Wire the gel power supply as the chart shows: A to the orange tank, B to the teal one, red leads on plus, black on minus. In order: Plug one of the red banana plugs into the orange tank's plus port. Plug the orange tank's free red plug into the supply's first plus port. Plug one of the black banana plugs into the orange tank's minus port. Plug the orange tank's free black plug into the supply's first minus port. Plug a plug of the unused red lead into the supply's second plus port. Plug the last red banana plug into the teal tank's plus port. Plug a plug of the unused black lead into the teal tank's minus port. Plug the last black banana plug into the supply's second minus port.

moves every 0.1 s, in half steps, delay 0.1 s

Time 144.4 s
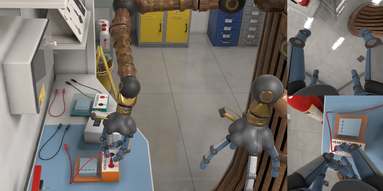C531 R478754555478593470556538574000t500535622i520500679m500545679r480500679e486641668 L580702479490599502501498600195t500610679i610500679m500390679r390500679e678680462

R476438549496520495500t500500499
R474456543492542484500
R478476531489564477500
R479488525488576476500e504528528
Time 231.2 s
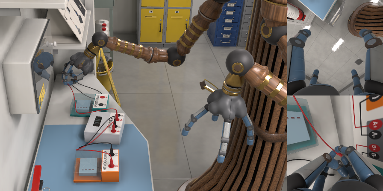C531 R412755699441579486446475580000t500535621i512500679m500545678r491499678e550730731 L570702519490599503506498600195t500610679i610500679m500390679r390500679e667680497

R549444511459528495500
R560444509449534492500
R568448508445536490500
R572458503443536486500
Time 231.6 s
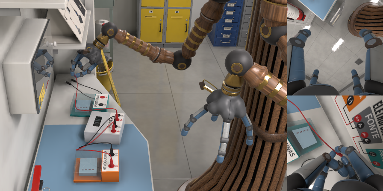C531 R423743700439575475464503593000t500534621i512499679m500545678r491499678e558734729 L569702519490599503506498600195t500610679i610500679m500390679r390500679e666680497

R574468500443536483500
R577478500444534481500
R581488498443532480500
R582500496442532477500
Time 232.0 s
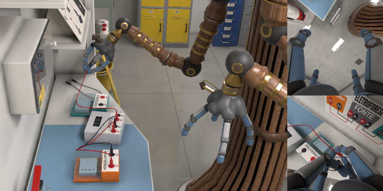C531 R442736699439568459496549587000t500534621i512499679m500545678r491499678e575741718 L570702519490599503506498600195t500610679i610500679m500390679r390500679e666680497

R582508493443530476500
R579518491444528471500
R577526490445526470500
R566534491450522473500
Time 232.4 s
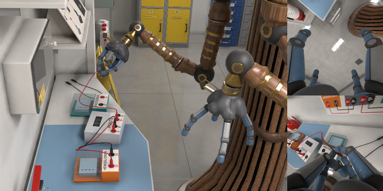C531 R457739697440560447522576562000t500535621i512499679m500545678r491499678e586743708 L570702519490599503506498600195t500610679i610500679m500390679r390500679e666680497

R553538492459516478500
R536536494476508485500e527498460
R523530499
R512520501
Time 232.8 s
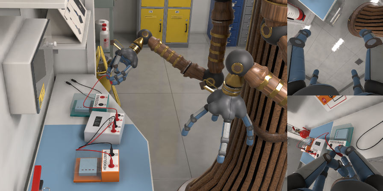C531 R467746695442554439538584539000t500534621i512499679m500545678r491499678e596743697 L570702519490599503506498600195t500610679i610500679m500390679r390500679e666680497

R504510501
hold
hold
hold
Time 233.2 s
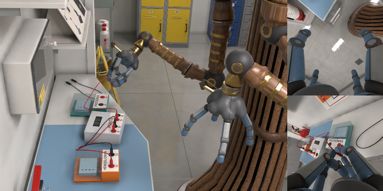C531 R468748694442555439538584539000t500535621i512499679m500545678r491499678e598743695 L570702519490599503506498600195t500610679i610500679m500390679r390500679e666680497

hold
Rt500500501i490501495m500495501r505501497
Ri487501493r508501495
Rt500500499m500495500r511502493
Ri487501492m499494499r513501492
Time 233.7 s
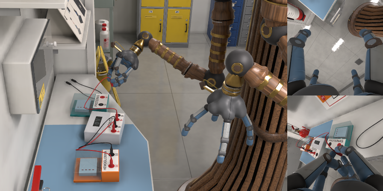C531 R468748694442555439538584540000t500534621i512500679m500541679r491500678e598743695 L570702519490599503506498600195t500610679i610500679m500390679r390500679e666680497

Rm499494498
Rm499494498
hold
Rt500500502i492499496m500502501r505499498
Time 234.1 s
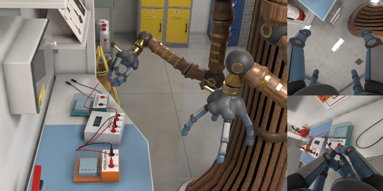C531 R468748694442555439538584540000t500534620i512500679m500538678r491500678e598743695 L570702519490599503506498600195t500610679i610500679m500390679r390500679e666680497

Ri487499493m501504501r508499496
Rm501506501r512499493
Rm501502500
Rt500500498r513500492
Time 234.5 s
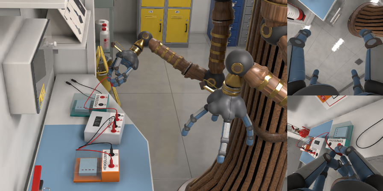C531 R468748694442555439538584540000t500534622i511499679m500542679r490499678e598743695 L570702519490599503506498600195t500610679i610500679m500390679r390500679e666680497

Ri487501492m500498499
hold
hold
R483500483
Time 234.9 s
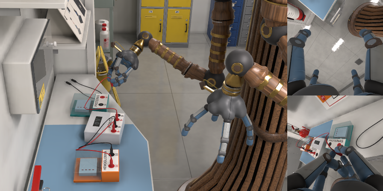C531 R468748694442555439538584540000t500534620i511500679m501541679r491500678e598743695 L570702519490599503506498600195t500610679i610500679m500390679r390500679e666680497

R464502461
R455504452
R458506456
R467508464
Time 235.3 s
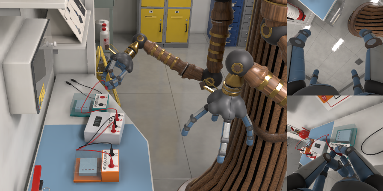C531 R459749685443555439538584540000t500534620i511500679m501541678r491500678e594743699 L569702519490599503506498600195t500610679i610500679m500390679r390500679e666680497

R479512475500502500500
R489510487
R497510498
R500510503
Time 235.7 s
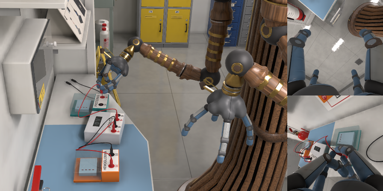C531 R456751681443555439539583540000t500534620i511500679m501541678r491500678e593743700 L570702519490599503506498600195t500610679i610500679m500390679r390500679e666680497

R503508502
R503508502
R502508504501500498500
R502506504506500495500
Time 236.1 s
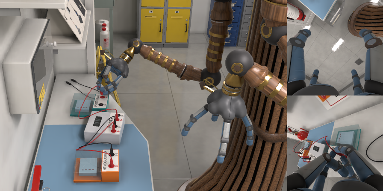C531 R456753681443555440539583539000t500534620i511500679m501541678r491500678e593743699 L570702519490599503506498600195t500610679i610500679m500390679r390500679e666680497

R502504504508500493500
R503502502506500495500
hold
hold
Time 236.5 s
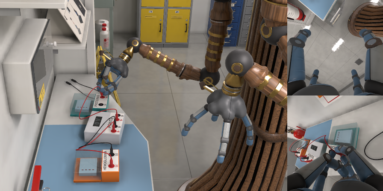C531 R456754682445560442542580543000t500534620i511499679m501540678r491499678e592743701 L570702519490599503506498600195t500610679i610500679m500390679r390500679e666680497

R500500503
hold
hold
hold
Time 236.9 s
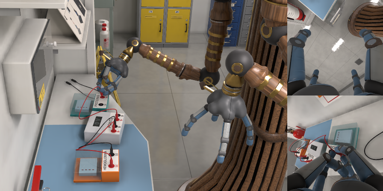C531 R456755682445560442542580543000t500534620i511499679m501540678r491499678e592743701 L570702519490599503506498600195t500610679i610500679m500390679r390500679e666680497

R507500510504500495500
R511500515510498490500
R507500510516498485500
R502502501523500479500
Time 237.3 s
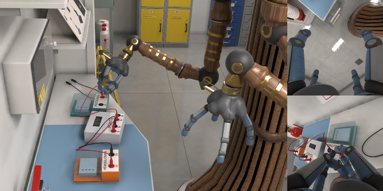C531 R458755683450568446546574549000t500534620i512498679m501540678r491499678e589743704 L570702519490599503506498600195t500610679i610500679m500390679r390500679e666680497

R498504499526500475500
R498504499526500475500
R497506500526500475500
R498506499524500478500
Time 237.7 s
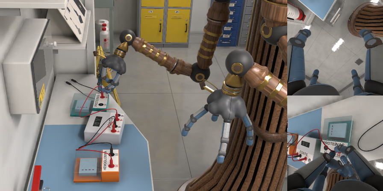C531 R457756683463585461558553561000t500534620i512498679m501540678r491498678e577741713 L569702519490599503506498600195t500610679i610500679m500390679r390500679e666680497

R500506500521500481500
R500510500517498483500t500500502i492503496r505503498
R500516503511498488500i488506493r508505495
R502518504t500500499i487509492r511508493
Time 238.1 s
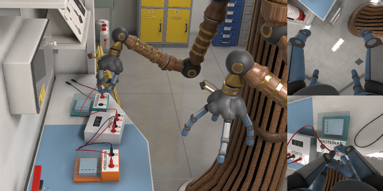C531 R457757683473592472563539567000t500534621i512497679m501540678r491497678e569739717 L570702519490599503506498600195t500610679i610500679m500390679r390500679e666680497

R503522502r512509492
R502520504t500500499i487509492r512509493
R504518505t500500501i487509493r510509495
R502516504
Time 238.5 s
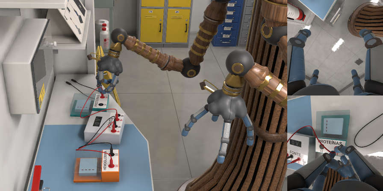C531 R458758683473592472563538568000t500535620i511499678m501540678r490499677e568739717 L570702518490599503506498600195t500610679i610500679m500390679r390500679e666680497

R502506501
R500498500
R502498501
Ri493498496r506497497e497498508
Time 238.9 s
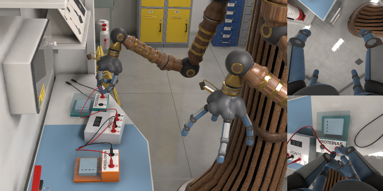C531 R457757683474593473563538568000t500534621i511503679m501540678r490503678e567739718 L569702519490599503506498600195t500610679i610500679m500390679r390500679e666680496

Rt500500499i488495493r511494494
Ri487493492r511492493
Rr512495492
Ri487500492r513499492
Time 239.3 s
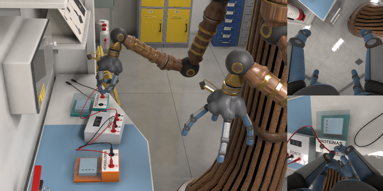C531 R458757683474593473564538567000t500534620i511496679m501540678r490496678e568739718 L570702519490599503506498600195t500610679i610500679m500390679r390500679e666680497

Rt500500502i492501495m499503501r508500495
Ri506500501m499504501r494499501
Rt500500501i506499501
Ri506498501r494498501
Ri506501501m500501500r494501501
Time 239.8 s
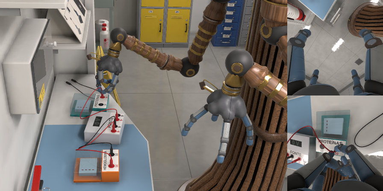C531 R458757683474593473563538568000t500535622i515496679m500543679r487495678e568739718 L570702519490599503506498600195t500610679i610500679m500390679r390500679e666680497

Rt500500499i504503500r494503501
Ri502504499r497504500
Rr499503500
Ri500502500r500502500
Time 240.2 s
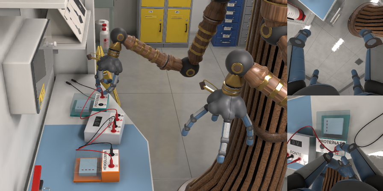C531 R457757683474593473563538568000t500535621i520498679m500544679r480498679e567739718 L570702519490599503506498600195t500610679i610500679m500390679r390500679e666680497

Rt500500501
Rr500501500
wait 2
R502476511
R503452522t500500499
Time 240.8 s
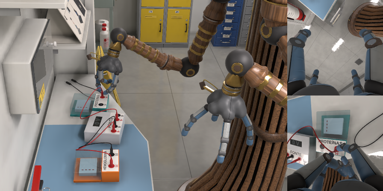C531 R457757683474593473563538568000t500534622i520500679m500544679r480500679e567739718 L570702519490599503506498600195t500610679i610500679m500390679r390500679e666680497

R497438545
R486438567502494504500
R476450577512474514500
R473466577522456521500t500500501e481484546
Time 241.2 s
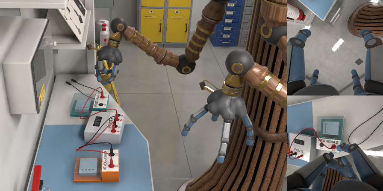C531 R455744694472592473559538571000t500535621i520500679m500544679r480500679e561736726 L570702519490599503506498600195t500610679i610500679m500390679r390500679e666680497

R472480576527448525500e490486545
R468488578530446527500e495490541
R464496576531446525500e498492536
R464500576532448524500e501490536
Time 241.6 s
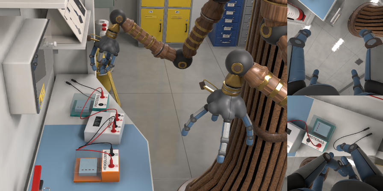C531 R449740708465592479525530592000t500535622i520500679m500544679r480500679e560734733 L570702519490599503506498600195t500610679i610500679m500390679r390500679e666680497

R463506574533450522500t500500499e504490535
R461510573536450522500e504490535
R460514572537448520500
R461516570537450520500
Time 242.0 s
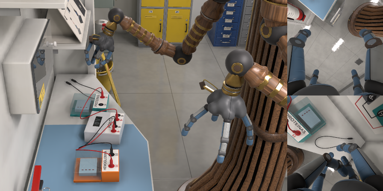C531 R440742725457589487483506598000t500535621i520500679m500544679r480500679e560731741 L570702519490599503506498600195t500610679i610500679m500390679r390500679e666680497

R460522568539450518500t500500501
R458526564540452517500
R461530553537456514500e505488531
R464532543531464512500e505490526
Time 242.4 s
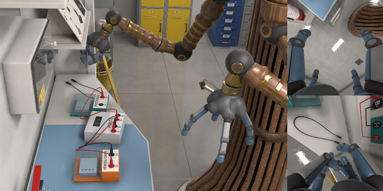C531 R431746740449586495449475582000t500535622i520500679m500544679r480500679e561729748 L570702519490599503506498600195t500610679i610500679m500390679r390500679e666680497

R470528530518480509500
R479524515506492505500t500500499
R488516506
R496506502
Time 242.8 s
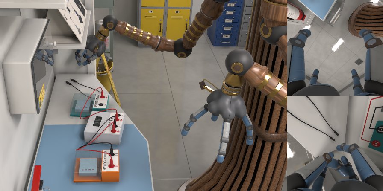C531 R424753747445584498437460567000t500535622i520500679m500544679r480500679e561727752 L569702519490599503506498600195t500610679i610500679m500390679r390500679e666680497

hold
Rt500500501
R502500501
hold
